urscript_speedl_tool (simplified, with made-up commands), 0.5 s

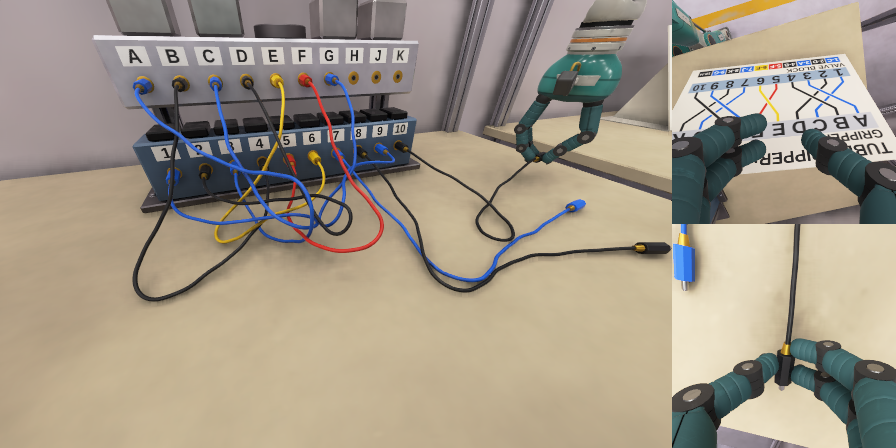R 369 147 424, 3 100 2, -68 1 73, 7, tips 0 -12 144, 12 13 146, -12 12 146. L -480 -165 -97, -1 100 -2, -100 -1 -4, 27, tips 0 22 146, 12 -21 147, -12 -21 147. Base. Head -20 35. Camera 198, 0 58 81, 100 0 0

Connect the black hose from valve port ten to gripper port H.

right: speedl(in_tool([0.174, 0.063, -0.181, -0.07, 0.01, -0.74]), a=5)
right: rq_move(255)
right: set_thumb([0.000, 0.001, 0.001])
right: set_index([0.000, 0.000, 0.001])
right: set_middle([0.000, 0.000, 0.001])
left: speedl(in_tool([0.000, 0.000, 0.000, 0.00, 0.00, 0.00]), a=5)
left: rq_move(201)
left: set_thumb([0.000, 0.000, 0.000])
left: set_index([0.000, 0.000, 0.000])
left: set_middle([0.000, 0.000, 0.000])
set_base([0.000, 0.000, 0.000])
set_head([0.00, 0.00])
